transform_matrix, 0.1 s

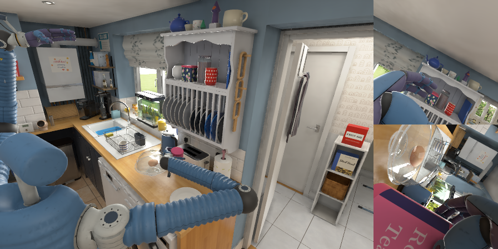R 702 -428 260, 76 -58 -30, 62 78 5, 99, tips 16 -30 135, 24 84 143, 7 83 144, -11 79 136. L 457 79 994, -14 -98 -11, -94 17 -31, 116, tips 15 27 139, 23 -111 142, 6 -111 142, -11 -111 137. Camera -446 -518 935, 93 2 -36, 3 -100 2
right matrix: -0.206 0.621 0.757 0.702 0.224 0.783 -0.581 -0.428 -0.953 0.050 -0.300 0.260; gripper: 0.099; thumb: 0.016 -0.030 0.135; index: 0.024 0.084 0.143; middle: 0.007 0.083 0.144; ring: -0.011 0.079 0.136
left matrix: -0.323 -0.936 -0.139 0.457 -0.064 0.168 -0.984 0.079 0.944 -0.308 -0.114 0.994; gripper: 0.116; thumb: 0.015 0.027 0.139; index: 0.023 -0.111 0.142; middle: 0.006 -0.111 0.142; ring: -0.011 -0.111 0.137

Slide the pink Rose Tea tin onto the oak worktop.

right matrix: -0.213 0.600 0.771 0.709 0.219 0.799 -0.561 -0.427 -0.952 0.050 -0.302 0.209; gripper: 0.084; thumb: 0.015 -0.020 0.139; index: 0.024 0.076 0.142; middle: 0.007 0.079 0.142; ring: -0.010 0.074 0.135
left matrix: -0.323 -0.936 -0.140 0.457 -0.063 0.168 -0.984 0.079 0.944 -0.309 -0.113 0.994
